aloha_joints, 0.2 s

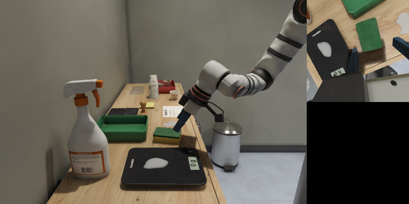R joints -1 27 104 0 -87 62, 411 -410 73, 27 -43 -86, -85 -53 0, 86. Torso joints 819. Camera 878 -15 372, -64 -70 -32, -73 68 -3
[-0.013, 0.463, 1.808, 0.002, -1.527, 1.080, 0.90, 0.819]

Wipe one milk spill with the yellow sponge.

[0.007, 0.459, 1.754, 0.001, -1.491, 1.071, 0.90, 0.819]
